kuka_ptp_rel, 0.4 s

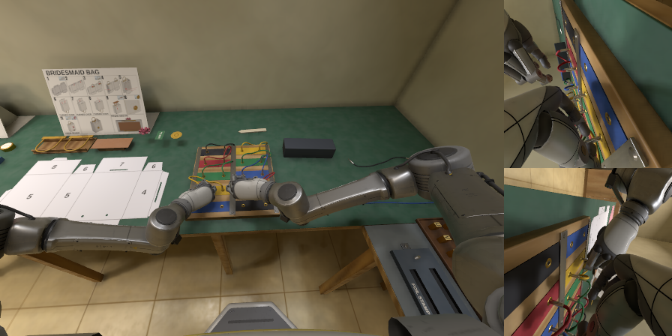R joints 59 45 -100 117 -32 -41 32, 552 16 82, 87 13 -48, -15 99 0, 20, tips 16 25 122, 17 76 124, 6 47 80, -11 44 71. L joints 42 58 -94 119 -37 -56 37, 557 172 41, 82 29 -48, -33 94 1, 3, tips 18 -38 122, 18 -67 123, 7 -48 70, -11 -46 62. Torso joints 733. Base. Head -2 49. Camera 133 -2 629, 66 -3 -75, -4 -100 0

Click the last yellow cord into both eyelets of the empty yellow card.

L: PTP_REL {A1 0.10, A2 0.09, A3 0.06, A4 0.26, A5 0.24, A6 -0.08, A7 -0.19}
L: GRIP(6.6)
L: SET_thumb({thumb_x 0.1, thumb_y -1.5, thumb_z 0.7})
L: SET_index({index_x 0.1, index_y 4.7, index_z 0.4})
L: SET_middle({middle_x -1.0, middle_y 0.4, middle_z 5.4})
L: SET_ring({ring_x 0.0, ring_y 0.7, ring_z 5.0})
